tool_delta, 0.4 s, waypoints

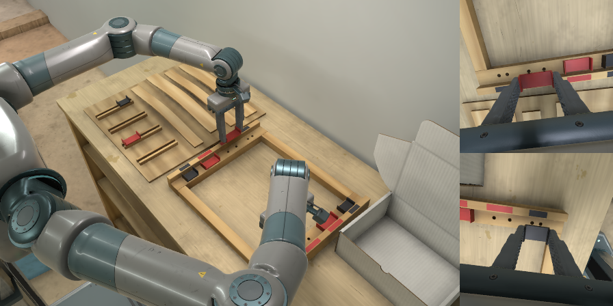R 90 930 579, 0 100 0, -76 0 -65, 44. L -41 929 994, 0 100 0, -76 0 -65, 59. Base. Camera 1033, -3 72 70, 100 5 0

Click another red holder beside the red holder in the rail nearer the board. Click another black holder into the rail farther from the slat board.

R500500544500500500490 L500500544499500500490 B500500500
